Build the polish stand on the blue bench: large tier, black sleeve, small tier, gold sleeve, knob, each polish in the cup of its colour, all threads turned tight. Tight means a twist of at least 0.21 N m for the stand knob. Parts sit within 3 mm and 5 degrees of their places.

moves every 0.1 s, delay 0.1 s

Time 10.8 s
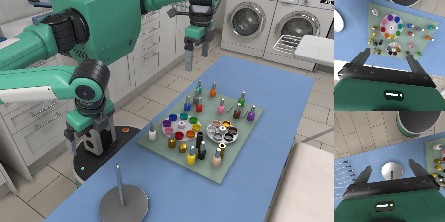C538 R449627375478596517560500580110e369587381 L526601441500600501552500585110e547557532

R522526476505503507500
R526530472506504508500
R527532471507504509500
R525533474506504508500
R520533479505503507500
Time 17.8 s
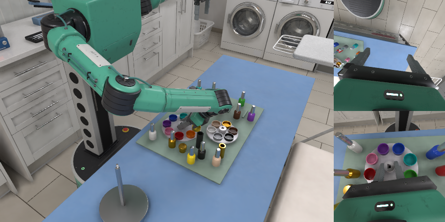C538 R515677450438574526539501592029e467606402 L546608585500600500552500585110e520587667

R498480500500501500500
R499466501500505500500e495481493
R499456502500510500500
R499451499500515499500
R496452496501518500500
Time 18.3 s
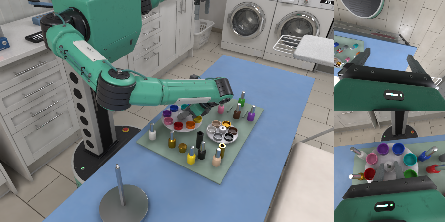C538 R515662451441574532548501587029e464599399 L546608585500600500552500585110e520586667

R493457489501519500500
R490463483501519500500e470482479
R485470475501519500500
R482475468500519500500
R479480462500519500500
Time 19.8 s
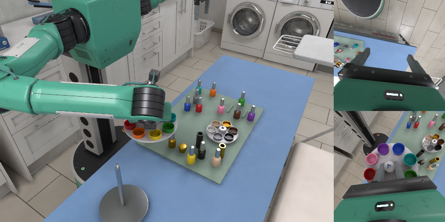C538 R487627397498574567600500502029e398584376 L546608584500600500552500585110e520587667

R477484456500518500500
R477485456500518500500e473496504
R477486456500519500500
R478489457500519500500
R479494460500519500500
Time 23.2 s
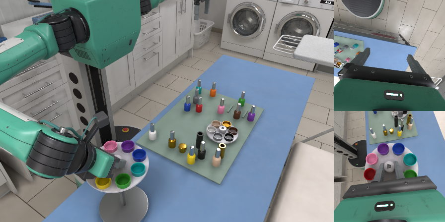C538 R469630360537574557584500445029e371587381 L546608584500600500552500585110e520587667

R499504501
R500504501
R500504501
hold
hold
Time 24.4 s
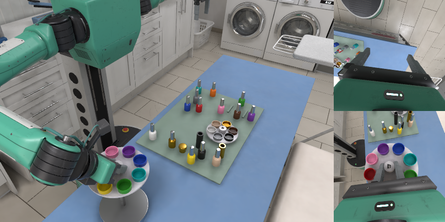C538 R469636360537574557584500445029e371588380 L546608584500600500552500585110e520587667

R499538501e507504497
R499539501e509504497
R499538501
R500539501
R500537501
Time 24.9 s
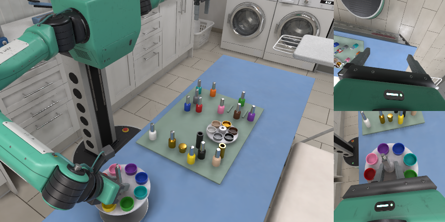C538 R469656360537574557584501446029e375591380 L546608584500600500552500585110e520587667

R500535500
R500527501
R499518501
R499511501
R500508500
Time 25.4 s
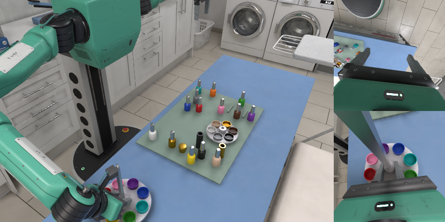C538 R469673360537574557584501446029e379596379 L546608584500600500552500585110e520587667

hold
hold
hold
R499500501500500500515
hold
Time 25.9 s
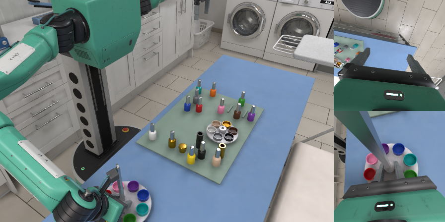C538 R469675360536574557584501446029e380596379 L546608584500600500552500585110e520587667

hold
hold
R499494499
R497486496
R492477489
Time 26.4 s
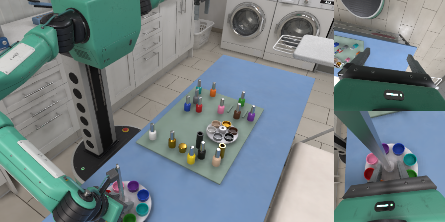C538 R469674359536574557584501446044e380596379 L546608584500600500552500585110e520587667

R485470479
R486466472499497500494
R494466470498493501500e520491495
R513474480498491501500
R536484494498490501500
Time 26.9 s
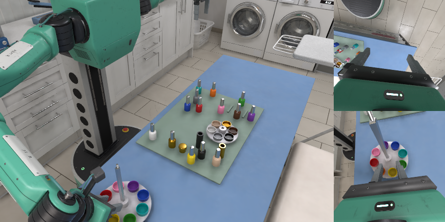C538 R464659347532575558587501451038e380593378 L546608584500600500552500585110e520587667

R549494511497490501500
R550498523497491502500
R544498531497492501500
R538497538498492500500e524497500
R534497543498492500500e521496500
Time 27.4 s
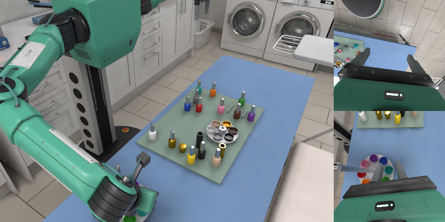C538 R488656355521578559594501466038e401592376 L546608584500600500552500585110e520587667

R531497547498492501500e518497501
R529498548498492501500e520498501
R528498548498492500500e520495502
R527498547498492500500
R528497548498492500500
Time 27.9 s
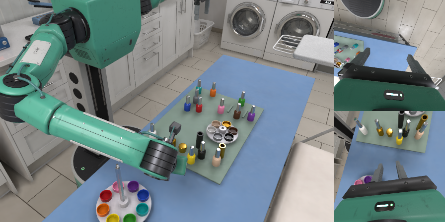C538 R504656380511580559598501480038e411590376 L546608584500600500552500585110e520587667

R528498548498493500500
R528497548498493500500
R528497548498492500500e534496507
R528497548498492500500
R527498547498492500500
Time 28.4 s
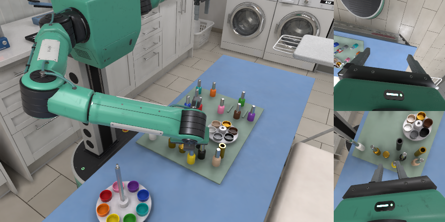C538 R520655405503582557600501494038e425589379 L546608584500600500552500585110e520587667

R526498544498493500500
R522498537499494499500
R515498526499496499500
R507499515
R502499506500499500500
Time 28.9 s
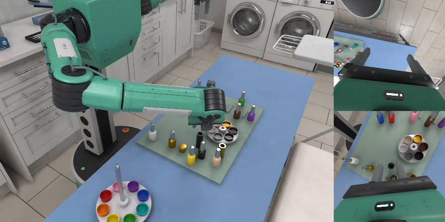C538 R531654424497584554600501505038e441589384 L546608585500600500552500585110e520587667

hold
hold
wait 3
R498499499
R497500498
Re501498500
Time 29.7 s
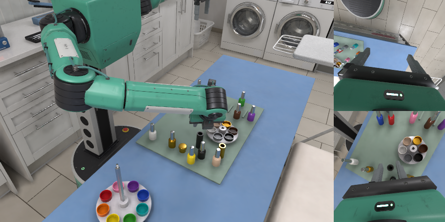C538 R532654424496584554600501505038e443589385 L546608585500600500552500585110e520587667

hold
hold
R499508501
R499519501
R499530500
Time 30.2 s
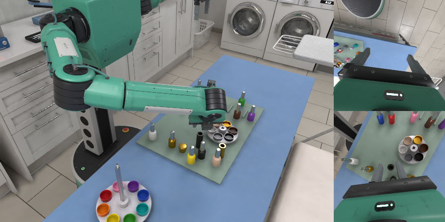C538 R531656424496584554600501505038e442589385 L546608585500600500552500585110e520587667

R499534500
R499530500
R499523500
R499511500
hold
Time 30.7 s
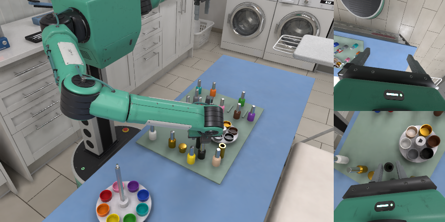C538 R531671424496584554600501505038e444597386 L546608585500600500552500585110e520587667

hold
R499499500500500500462
hold
hold
hold
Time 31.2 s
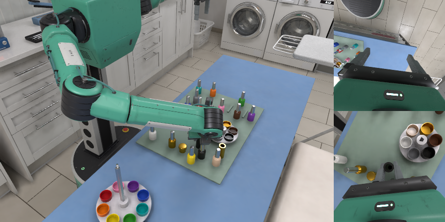C538 R531672424496584554600501505024e445597386 L546608585500600500552500585110e520587667

R498499500
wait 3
R499490500e501493500
R499479500e500487499
R499464500500501500500
R498454500500502500500
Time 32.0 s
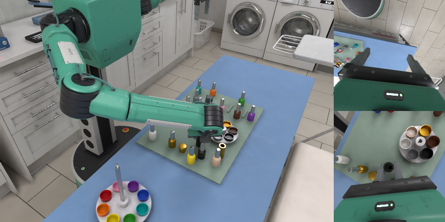C538 R531668424496584554600501505024e444594386 L546608585500600500552500585110e520587667

R495447496500503500500
R490447491500504500500
R482453482500504500500e477477492
R474461474501504500500
R466470467501504500500
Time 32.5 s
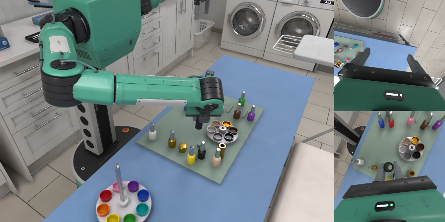C538 R528643420500584554600501499024e436583382 L546608585500600500552500585110e520587667

R463479464500503500500
R461484462500503500500
R461485462500503500500e462494494
R461485462500503500500
R462485463500504501500
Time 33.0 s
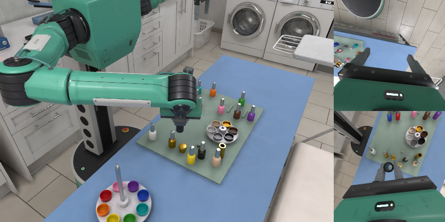C538 R509631401504584554600500493024e414579377 L546608584500600500552500585110e520587667

R461486462500504501500
R461485461500503500500
R461485462500503500500e470498501
R462486463500503500500
R462485462500503500500
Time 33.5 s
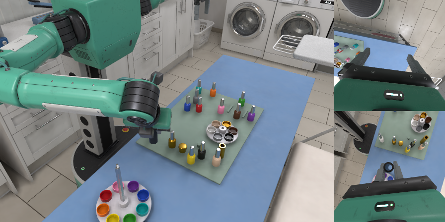C538 R489624381507584554599500486024e395579377 L546608584500600500552500585110e521587667

R462486463500503501500
R463487465500504501500
R467491469
R480502481499502500500
R493511493
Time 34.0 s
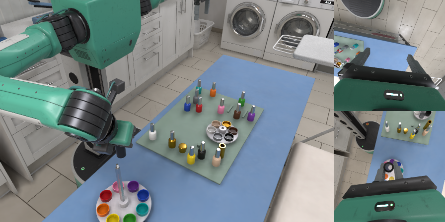C538 R470617362511584554598501480024e383580378 L546608584500600500552500585110e521587667

R500510500
Re502496500
R499500502
hold
hold
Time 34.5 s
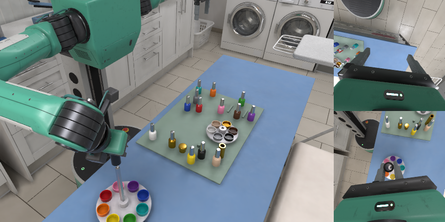C538 R468621360511584553598501479024e382580378 L546608584500600500552500585110e521587667

hold
hold
R500499501
R501499501
hold
hold
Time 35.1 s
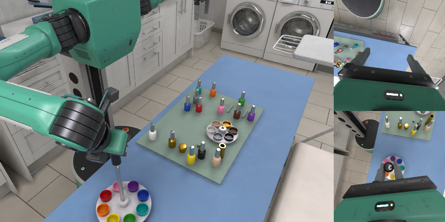C538 R469621360511584553598501479024e382580378 L546608584500600500552500585110e521587667

R499499501
hold
R499500501
R499502501
R499504501
R499504501
R499504501
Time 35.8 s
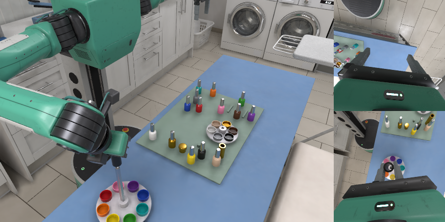C538 R469623360511584553598501479024e382580378 L546608584500600500552500585110e521587667

R499504501
R499504501
R499504501
R499505501
R499505501
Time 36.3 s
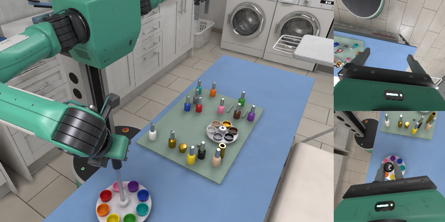C538 R468625361511584553598501479024e382581378 L546608584500600500552500585110e521587667

R499504501
R499504501
R499503501
hold
hold
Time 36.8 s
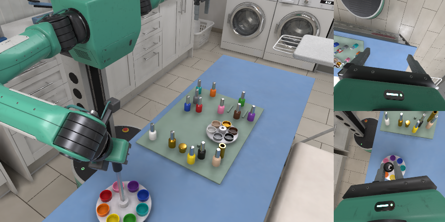C538 R468628361511584553598501479024e382582378 L546608584500600500552500585110e521587667

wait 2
R500507501
R500517501
R499529501
R499536500
R499540500
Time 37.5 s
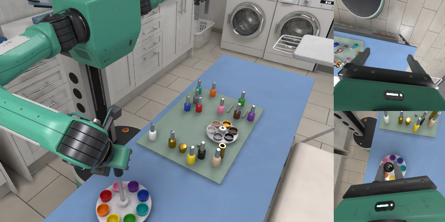C538 R468635361511584553598501479024e382583378 L546608584500600500552500585110e521587667

R500540501
R500539501
R499536501500500500500e507507498
R499528500e508504498
R499520500
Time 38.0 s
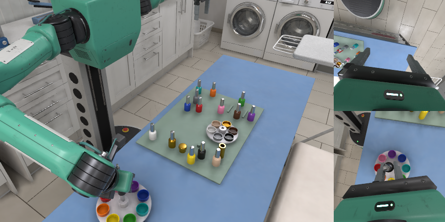C538 R468656361511584554598501479024e384588377 L546608584500600500552500585110e520587667

R500514500
R500509501
R500504501
hold
hold
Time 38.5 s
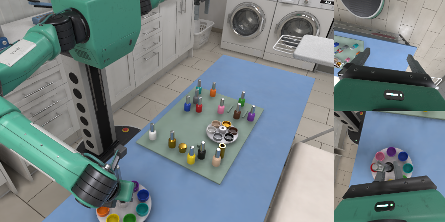C538 R468663361511584553598501479024e386590377 L546608584500600500552500585110e520587667

R499500500500500500514
hold
R499500501
hold
R499494499
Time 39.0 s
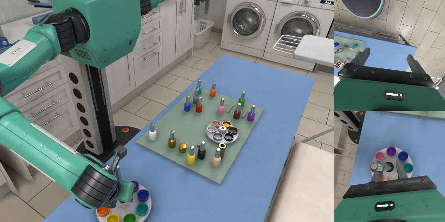C538 R468663361511584554598501479038e386590377 L546608584500600500552500585110e520587667

R498486496
R497477487
R494471475
R499473467500501500500
R510483466500503500500
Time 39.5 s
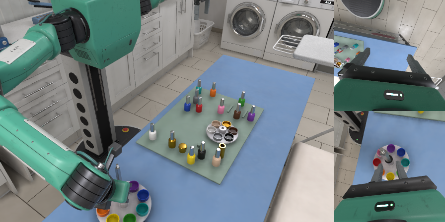C538 R467654353511584553598501479038e386588377 L546608584500600500552500585110e520587667

R526493479500504500500
R541499501499504500500e536498499
R547501522499504500500e527498500
R545500534499504500500e519499500
R539501539499505500500e513499500
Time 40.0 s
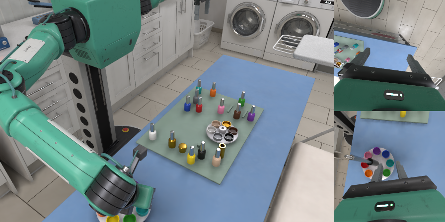C538 R485652351514584552596501472038e401587376 L546608584500600500552500585110e520586667

R536501542500505500500e512499500
R534502543500504499500e512500500
R533501544500504499500e512498501
R533501545500504500500
R533501545500504500500
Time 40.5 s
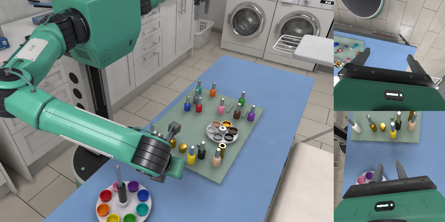C538 R504653373518584550594501465038e407586376 L546608584500600500552500585110e520587667

R534501545500504499500
R533502545500505499500
R532502544500504500500e527498504
R533501545500504500500e529497505
R533501544499504500500e531497507 Le501499499
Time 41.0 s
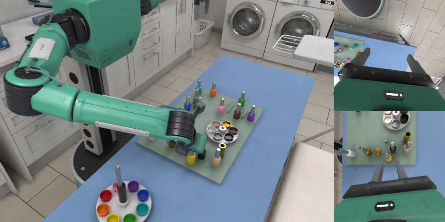C538 R522654396522585549591501458038e418586377 L546608584500600500552500585110e520587667

R533502544500504499500e532498508
R533502544500504499500
R533501544500504500500
R532502544500504500500
R532501544500505499500
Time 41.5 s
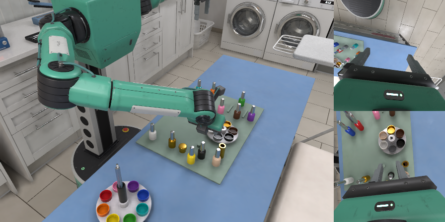C538 R540656420525585547587501451038e435585382 L546608585500600500552500585110e520587667

R532501543500505499500e536496517
R530501541500504500500
R525500534499503500500
R517501524
R510500513500501499500
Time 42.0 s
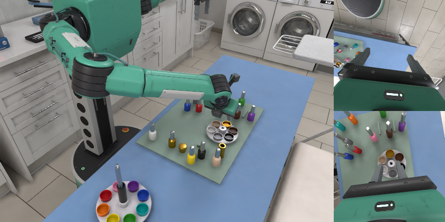C538 R556657440528585544584501446038e453583390 L546608585500600500552500585110e520586667

R503499505
hold
hold
hold
hold
hold
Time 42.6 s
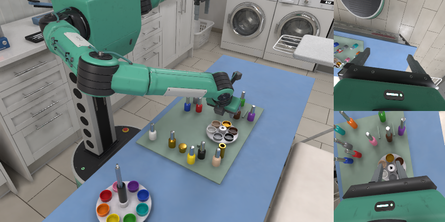C538 R558657442529585544584500445038e456583392 L546608585500600500552500585110e520586667

R497500499
hold
R498499499
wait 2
R499509500
R499519500
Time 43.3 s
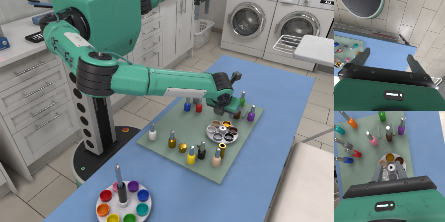C538 R558657442529585544584500445038e456583392 L546608585500600500552500585110e520586667

R499530500501501500500
R499533499
R498531499
R499521500e506512504
R499511500e504504503
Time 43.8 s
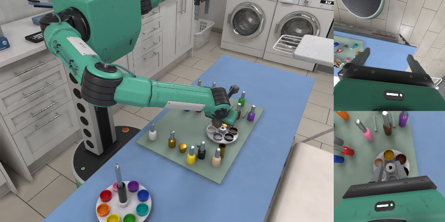C538 R558671442529585545583501445038e457592393 L546608585500600500552500585110e520586667

Re503501502
hold
R498500500500500500462
hold
R499499500
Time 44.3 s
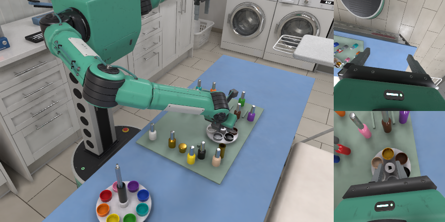C538 R558674442529585544583501444031e458593394 L546608585500600500552500585110e520587667

hold
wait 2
R499490500
R498479499
R496464497
R492455494500501500500
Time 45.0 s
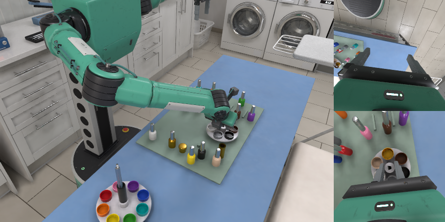C538 R558671442529585544583501444029e457590393 L546608585500600500552500585110e520587667

R483456485500502500500
R473462475500502500500
R465470468500502500500
R462477465501502500500e458488482
R461481464501502500500
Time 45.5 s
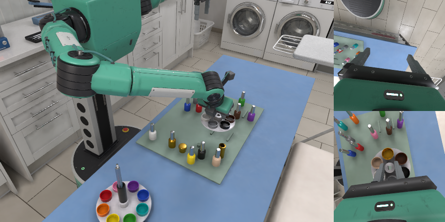C538 R548651433531585543581500442029e443579386 L546608585500600500552500585110e520587667

R460482464500502500500
R459483463500502501500
R460483463500502500500
R460483463500502500500e457497493
R460482463500502500500e456497495
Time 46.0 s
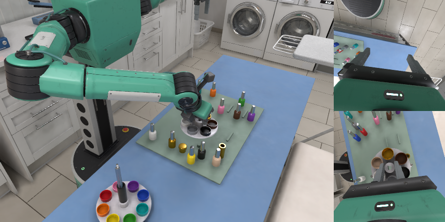C538 R527641414532585542579500439029e419577378 L546608585500600500552500585110e520587667

R460482464500502501500e458499497
R460482464500502500500e459503498
R460483465500502500500e462504500
R460483464500502500500e463503502
R460483464501502501500e465502504
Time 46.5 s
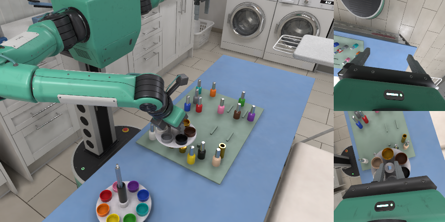C538 R507632395534585541576500435029e395577377 L546608584500600500552500585110e520586667

R460482463500502501500
R461482464500502500500
R461482464500502500500
R460483464500502500500
R461486464500502500500
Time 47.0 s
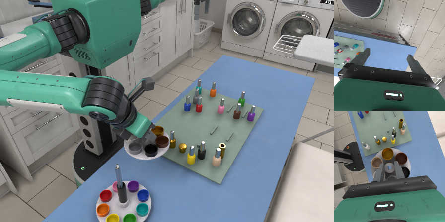C538 R486623375536584540574501432029e377579379 L546608584500600500552500585110e521587667

R464495467500502500500
R470505473500502501500
R481513484e491502503
R493515494
R499510500
